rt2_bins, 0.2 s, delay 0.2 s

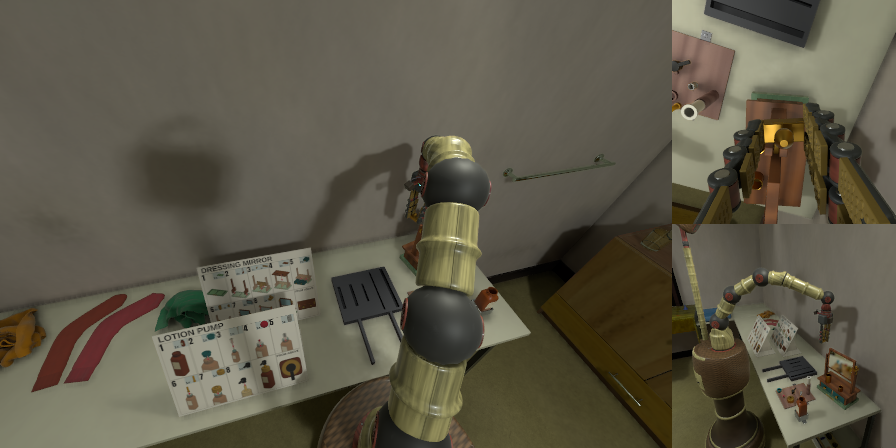R 513 -535 349, 0 2 -100, 100 2 0, 34. Base. Head -33 43. Camera 47 139 1016, 61 -40 -68, -55 -84 0

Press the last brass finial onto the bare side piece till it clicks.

0 127 125 114 128 128 125 255 128 128 128 128 128
